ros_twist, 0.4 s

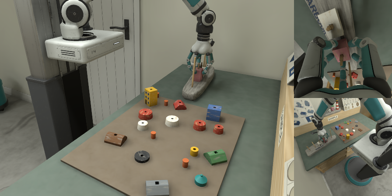R 544 307 918, -2 0 -100, 30 -96 -1, 55, tips 0 -35 146, 33 -10 146, 20 28 146, -21 29 146, -34 -11 147. Base. Camera 741 -794 1292, -36 82 -44, 91 41 1

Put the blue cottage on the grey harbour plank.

twist: {linear: {x: 0.005, y: -0.013, z: 0.153}, angular: {x: 0.00, y: 0.00, z: 0.00}}
gripper: {position: 0.060}
thumb: {thumb_x: 0.000, thumb_y: -0.008, thumb_z: 0.000}
index: {index_x: 0.007, index_y: -0.004, index_z: 0.000}
middle: {middle_x: 0.006, middle_y: 0.006, middle_z: 0.000}
ring: {ring_x: -0.004, ring_y: 0.005, ring_z: 0.000}
little: {little_x: -0.006, little_y: -0.002, little_z: 0.000}
cmd_vel: {linear: {x: 0.000, y: 0.000}, angular: {z: 0.000}}
